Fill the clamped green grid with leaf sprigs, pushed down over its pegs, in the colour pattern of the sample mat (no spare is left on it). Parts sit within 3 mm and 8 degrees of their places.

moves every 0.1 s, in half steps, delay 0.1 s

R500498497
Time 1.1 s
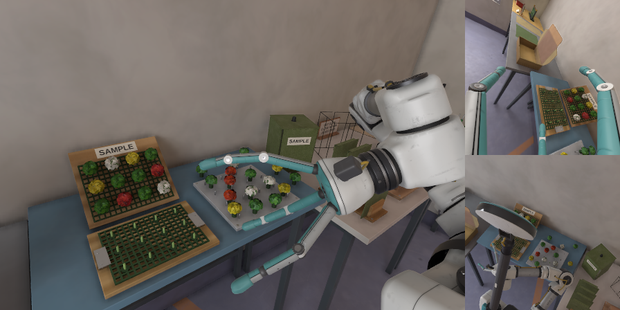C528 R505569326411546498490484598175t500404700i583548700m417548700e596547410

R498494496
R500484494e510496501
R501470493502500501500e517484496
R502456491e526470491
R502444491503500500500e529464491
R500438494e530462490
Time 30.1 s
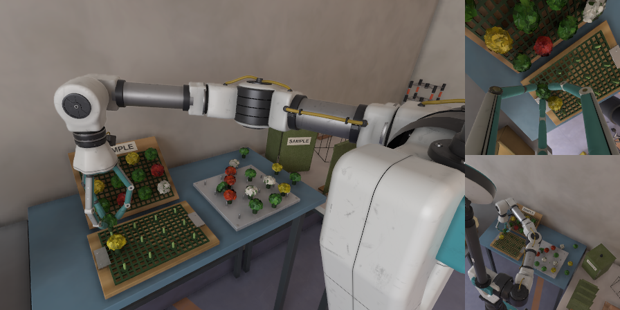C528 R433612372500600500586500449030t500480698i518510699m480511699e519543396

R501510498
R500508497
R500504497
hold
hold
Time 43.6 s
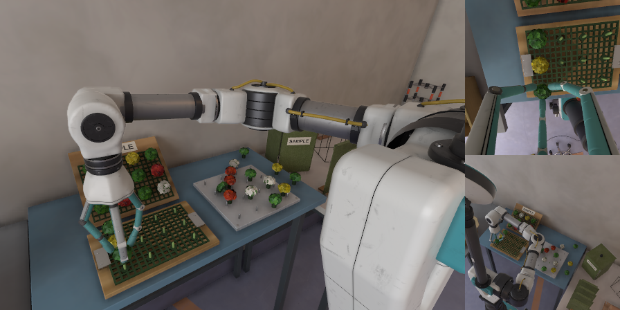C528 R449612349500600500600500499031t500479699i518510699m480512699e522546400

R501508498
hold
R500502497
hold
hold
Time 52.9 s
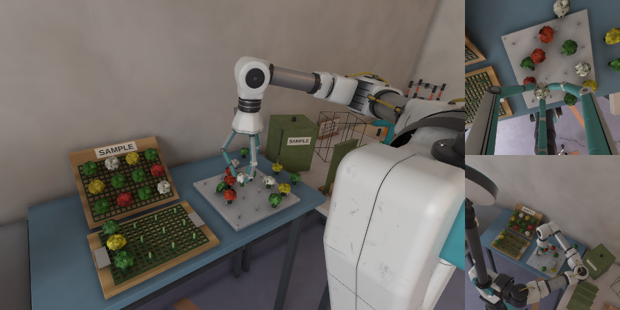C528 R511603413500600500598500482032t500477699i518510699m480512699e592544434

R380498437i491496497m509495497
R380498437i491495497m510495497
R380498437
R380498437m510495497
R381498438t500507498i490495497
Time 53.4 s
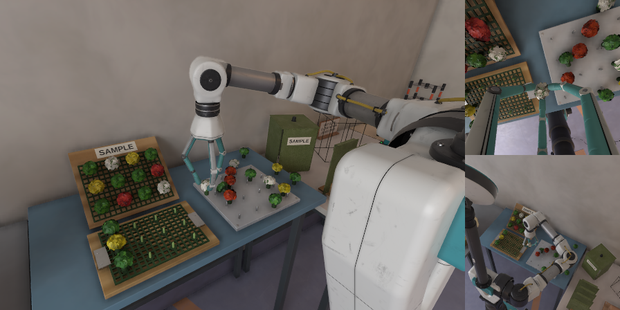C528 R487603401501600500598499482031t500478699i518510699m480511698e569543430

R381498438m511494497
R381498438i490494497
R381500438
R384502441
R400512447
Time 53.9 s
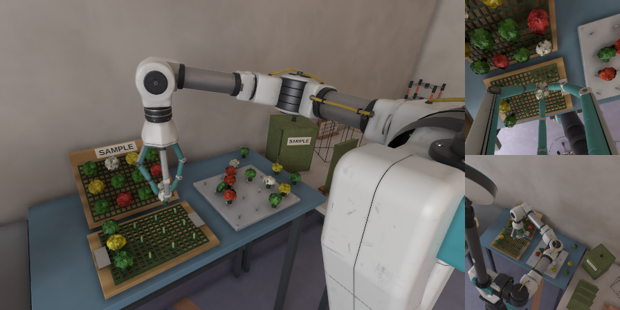C528 R458603387501600500598499482030t500478698i518510699m480511698e538542415

R418524457
R447534472
R469536484
R488526492
R497516495
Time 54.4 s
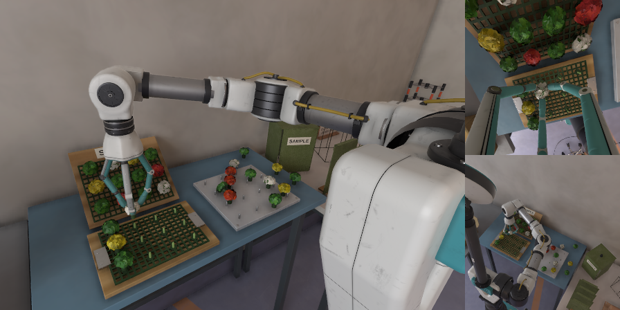C528 R444609380501600500598499482030t500478698i517510699m480511698e529543407

hold
R501502498
hold
hold
hold
hold
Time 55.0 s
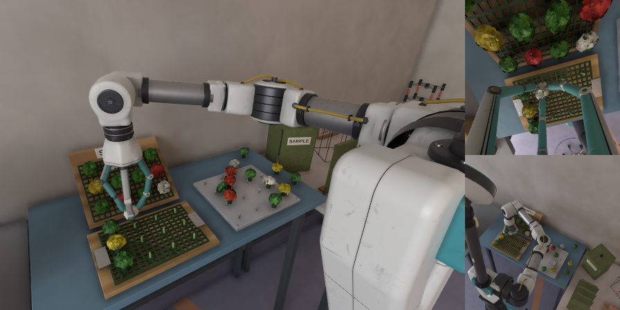C528 R444611380500600500598500482030t500478698i517510699m480511698e529544407

R501498498
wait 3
R501500498
R503504500
R503508500
R503510500
R501510498
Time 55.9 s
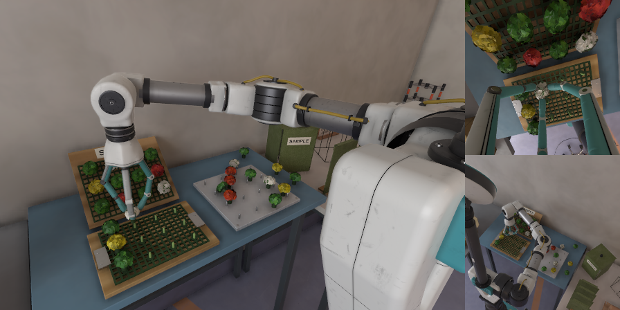C528 R444612381500600500598500482030t500478698i517510699m480511698e529545408

R500508497i489495497m511495497
hold
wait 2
R500502497t500509498i486493495m515493496
R500506497t500519494i473486488m527486489
R500514497t500529489i462479481m538479482
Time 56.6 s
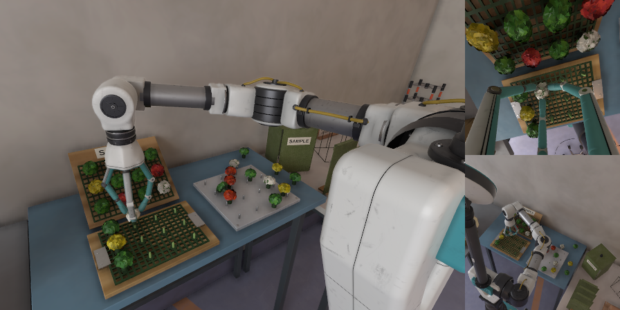C528 R444614381500600500598500482029t500479698i517510699m481511698e529546408

R500520497m538478481
R501526498i464478482m537478482
R501530498i465477482
R501534498t500526491m535478483
R501540498t500527490
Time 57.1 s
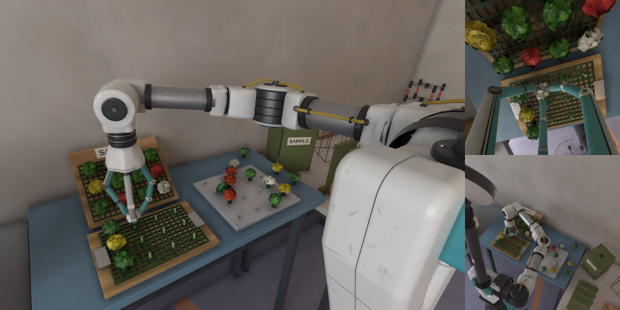C528 R445615380499600500598501482026t500481697i515510698m483511697e529547407

R500538500
R500532497
R500526497
hold
hold
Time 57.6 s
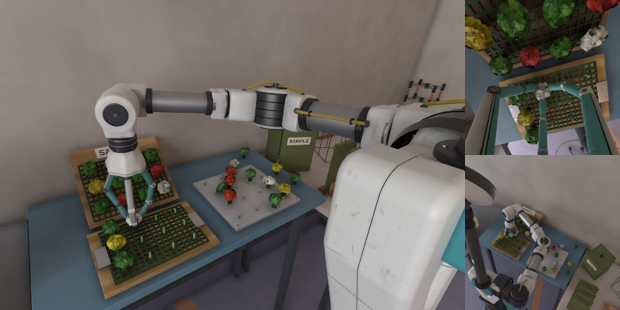C528 R445618380499600500598501482028t500480697i517509698m482512697e529548407

R501518498
R501510498
R501504498
R501498498t500523493i470483488m528483489
R501496498t500508498i489494497m510494497
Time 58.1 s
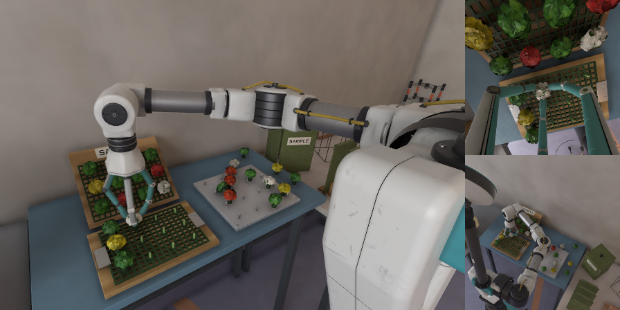C528 R444617380500600500598500482030t500478697i518510698m481512698e529548407

Rt500500499i500499500m500500499
R503496497t500499499i500500499m500500499
Rt500499499i501500499m500500499
R501494496i501500499m499500500
hold
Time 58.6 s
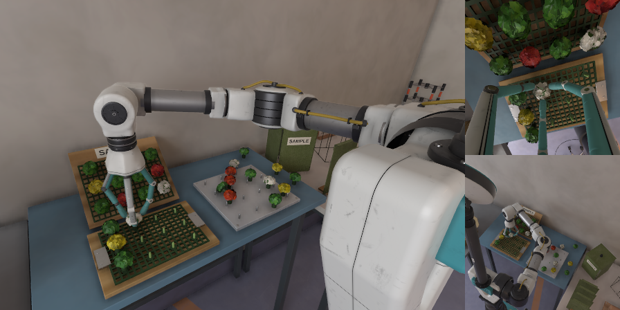C528 R445617380500600500598500482037t500474697i521511698m479513698e530547408

R501494496t500501500
R501494496
R501486496
R501478496
R500464497
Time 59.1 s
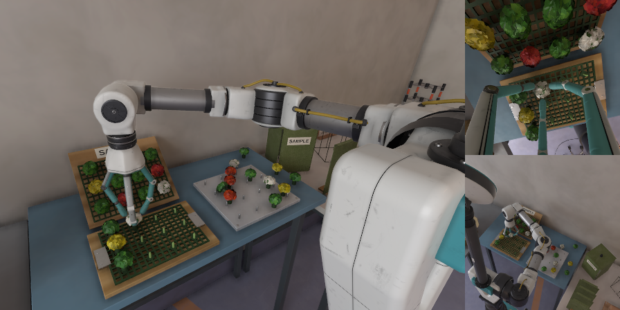C528 R445615380500600500598500482037t500475697i521511698m479513698e530547408

R501458498t500496501i505504501m496502501
R511456502500502500500t500494501i507505501m495503501
R529464507t500494502m495503501
R561478516500506500500
R587490526500510500500t500498501m498501501
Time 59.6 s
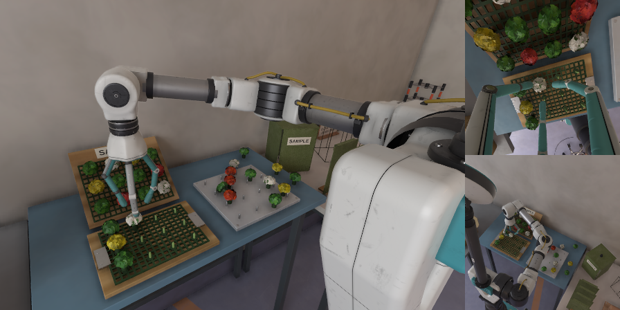C528 R449607381500600500598500480050t500468699i528516699m473516699e533543411

R610496533500512500500
R623498536498514499500
R627498537498514499500
R627500537498514499500
R627500537500512497500
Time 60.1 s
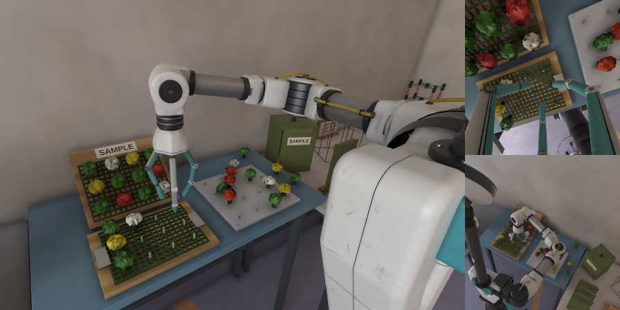C528 R472607389499600500596501472052t500468699i528516699m472517699e551544423

R626500536500512497500
R626498536500512497500
R626498536500512497500
R626498536500512497500
R626498536500514497500
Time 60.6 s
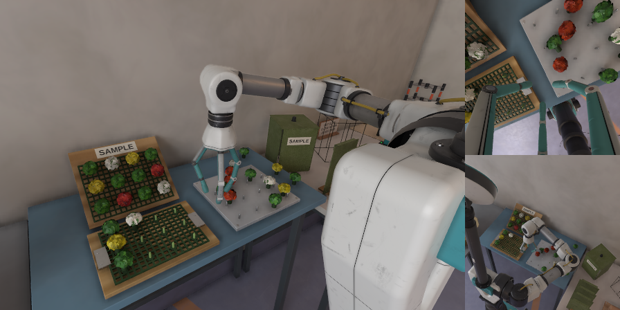C528 R500607397499600500593501463052t500468699i528516699m472517699e578546432

R627498537498514499500
R627500537500514500500
R623502536500512500500
R615508532501512498500
R594512527500510497500e613494477
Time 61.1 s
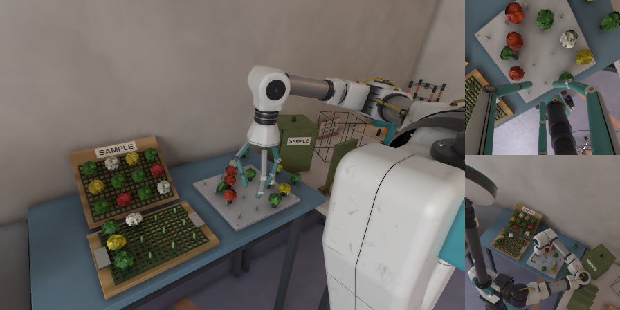C528 R528607406499600500589501454052t500468699i528516699m472517699e609546433

R571516520500508497500
R543512511
R520508504
R507502501
R500500497
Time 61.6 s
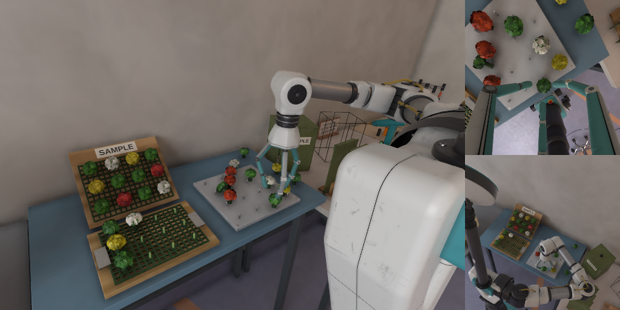C528 R540610409500600500587500450052t500468699i528516699m472517699e626546429

hold
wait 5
R498504499
R500510500
R501520498500502500500
R503524500
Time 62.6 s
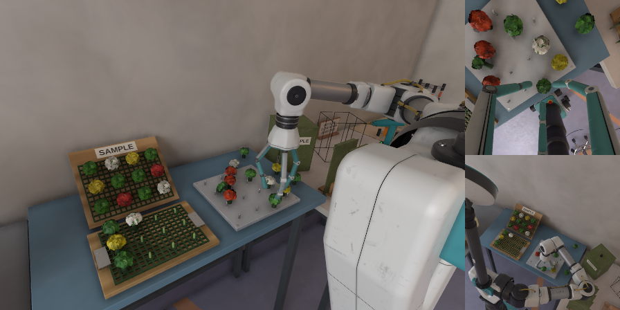C528 R540612410500600500587500450052t500468699i528516699m472517699e626546429

R503524497
R501522498t500503500i498499501m502498500
R500518497t500505500i496498501m504497500
R500512497t500505500i496498500m504497500
Rt500505500i495497500m504498500
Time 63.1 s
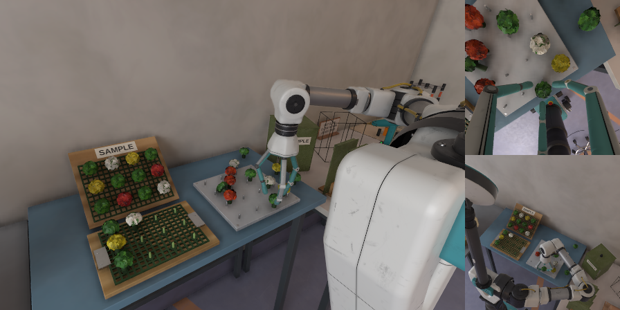C528 R541617410500600500586500449045t500472699i525514700m475515699e627548429

R500500497t500505500i495497500m504498500
Rt500505500m504498500
Rt500505500i495497500m504498500
Rt500502499i496498499m503498499
R500496497t500505498i491495497m508495497
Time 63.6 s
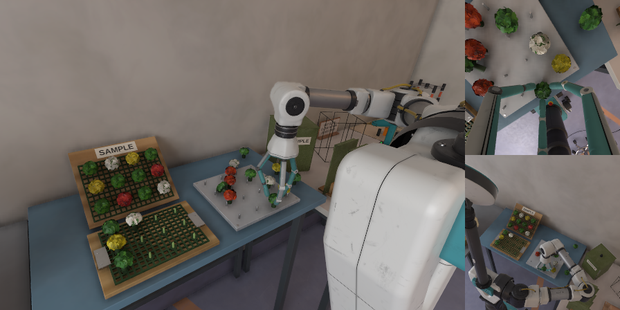C528 R541617410500600500586500449035t500477700i521512700m478513700e627549429

R500488497t500509497i487492495m513492496
R500474497m513493496
R498456496i488493496
R498442496
R494438495i489494497m511494497
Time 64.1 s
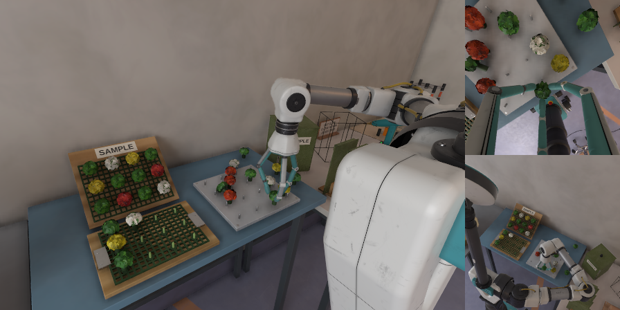C528 R541613410500600500586500449032t500478699i519511699m480511699e627546429

R485442492500498500500
R462458480500496500500
R437474469500494500500
R409488455501492498500e397496524
R393494446501490498500e375498521
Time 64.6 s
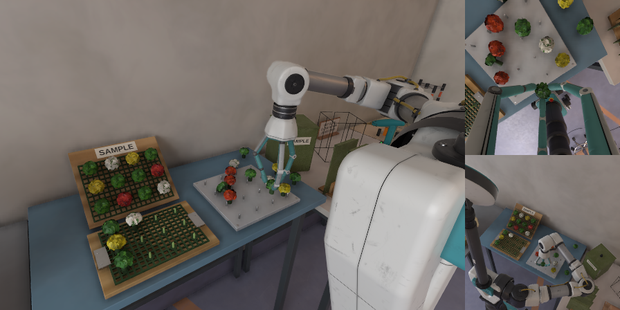C528 R535604407499600500587500451031t500478699i518511699m480511699e619544431

R381496441500490500500e363498513
R380498440500490500500
R380498440502490501500i491493497m510493497
R380498440502490501500
R380498440500490503500
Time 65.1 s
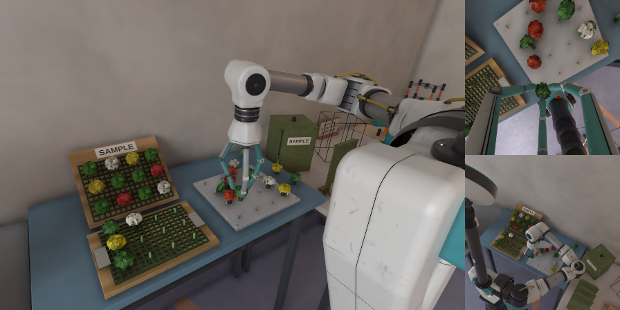C528 R511603396501600500590499457030t500478699i517510699m481511699e589544434

R380498440499490502500
R381498441499490502500
R381498441502490501500
R380498440502490501500
R380498440502490501500t500507498i493496498m508494497
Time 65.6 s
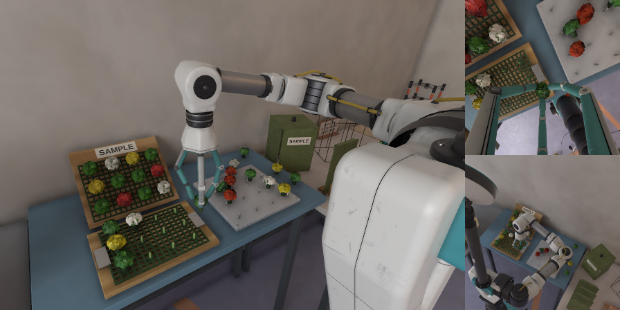C528 R482603382501600500594499465030t500478699i518509699m481511699e554543425

R381500441500490503500t500505499i495497499m506495498
R387504444500492503500
R403514450500492503500i495497498m506494498
R421524460500492503500
R449534474
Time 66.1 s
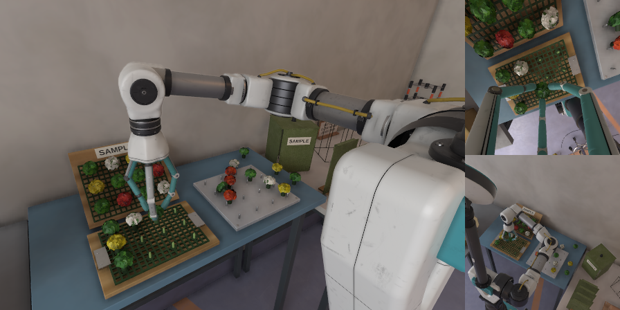C528 R459604372501600500596499471031t500478699i518510699m480511699e536542414

R471534485
R490526494
R497516495
Rt500506498i494495498m507496498
hold
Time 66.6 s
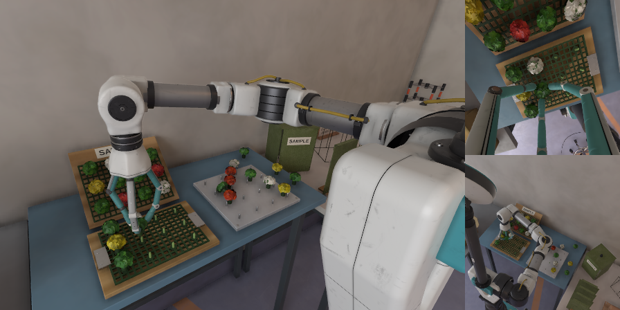C528 R452611368500600500596500473032t500478699i519510699m479510699e531545409

Ri493494498m508497498
Rt500506499
Rm508496498
R501498498t500507498i491495497m508495497
R503500500m509495497
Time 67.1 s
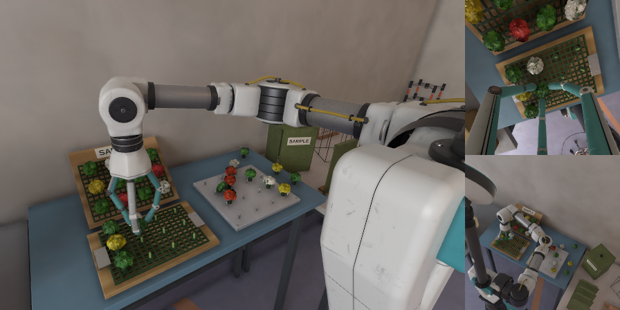C528 R452611368500600500596500473031t500478699i519510699m480511699e531545409

R506504502
R504508501
R502510501i491494497
R500510497
R500508497i490494497m510494497
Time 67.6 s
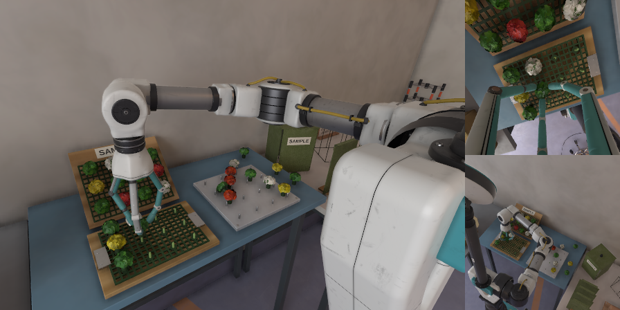C528 R453612369500600500596500473031t500479698i519510699m480511699e532546410

Rt500507499
R500502497
Rt500508498i490494497m511494497
hold
hold
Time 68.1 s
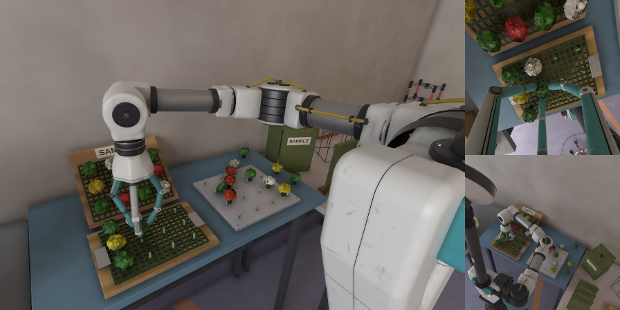C528 R453613369499600500596500473030t500479699i519510699m480511699e532546410

R500502497t500515495i479489492m520488492
R500506497t500526490i466481484m533481484
R500512497t500529488i462478481m538478481
R500518497i462478481
R500524497t500527490
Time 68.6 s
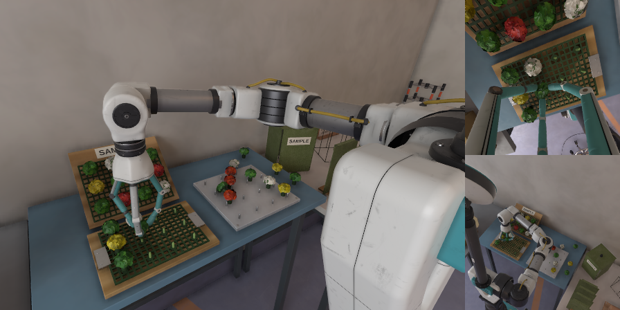C528 R453614369499600500596500473026t500482697i517510698m482511698e532547410

R500530500501500498500m537477482
R500534500i462477481
R501538498
R501532498t500528489i462478481m537479482
R503526500
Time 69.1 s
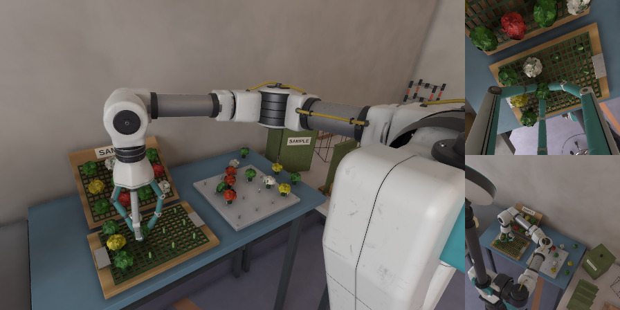C528 R453617369499600500596500473028t500481697i518510698m481510698e532548410

hold
hold
hold
R501518498
R501510498
R503504500
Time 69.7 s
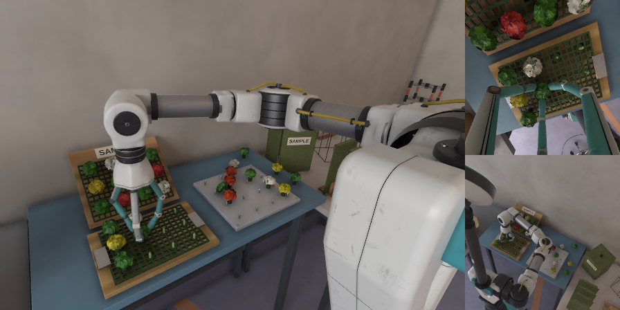C528 R453617369499600500596500473030t500479697i518510698m481511698e532548409

R503498500t500523492i470483487m530483488
R503496500t500508498i489494497m511494497
Rt500500499i501500500m501500500
R501496498t500499500i501500500m499500500
R501496498i501500500m499501500
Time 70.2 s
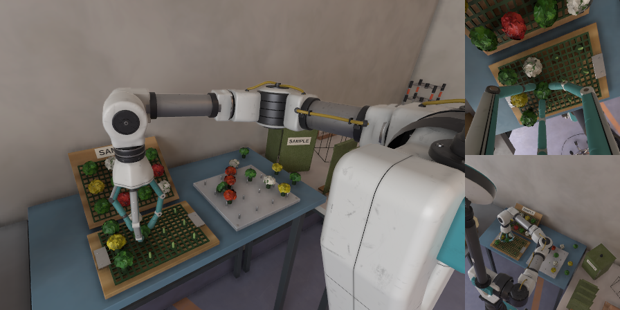C528 R453617369500600500596500473035t500476697i520511699m478512698e532548410

R503494497t500499500i501501500m499501500
R501492496
R501486496
R500476497
R500464497
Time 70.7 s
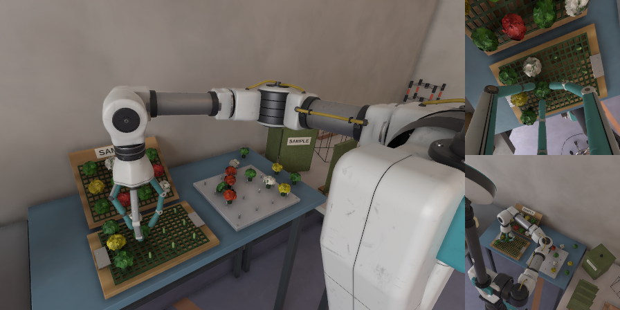C528 R453615369500600500596500473038t500475697i521512699m477512699e532547410

R501454498t500497501i505503500m497502500
R512456505t500494501i506504500m495503500
R527464518t500494502m496503501
R554480542t500496501i503502501
R576490562m499501501
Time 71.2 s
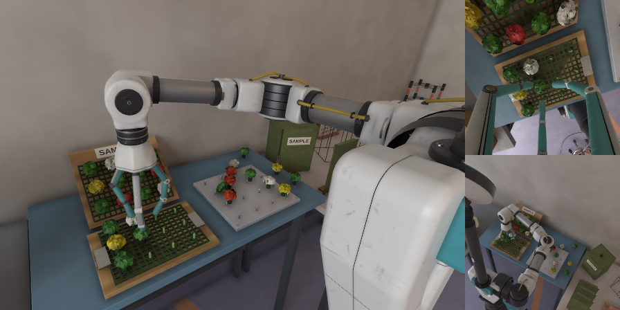C528 R457607372500600500596500473050t500468699i527516699m472516699e536543413

R596496576
R603498583
R606500582
R605500584
R606500582
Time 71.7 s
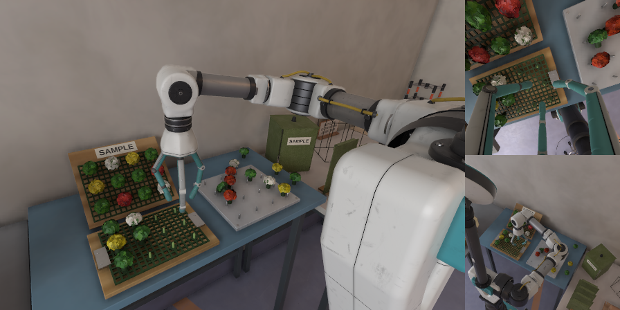C528 R477607388499600500596501473052t500468699i528516700m472516700e554543425

R605498584
R604502581
R597506577
R582514564
R563516550
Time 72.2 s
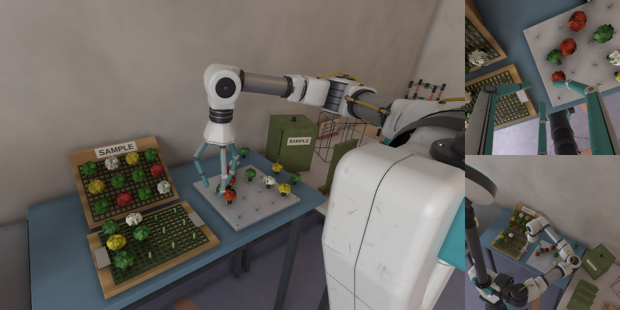C528 R501608408499600500596501473052t500468699i528516700m472516700e586545434

R539514529
R518508513
hold
hold
R500500497
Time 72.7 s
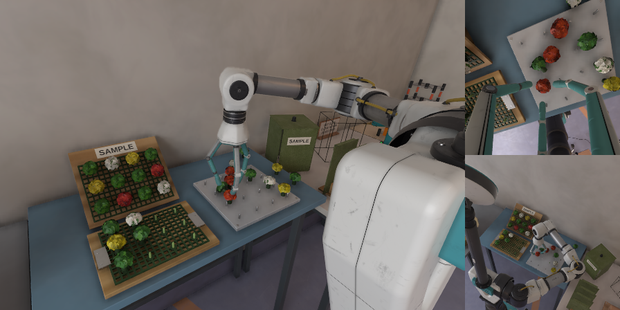C528 R506610412500600500596500473052t500468699i528516700m472516700e591546434

hold
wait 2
R500504500
R500510500
R501518498
R501522498
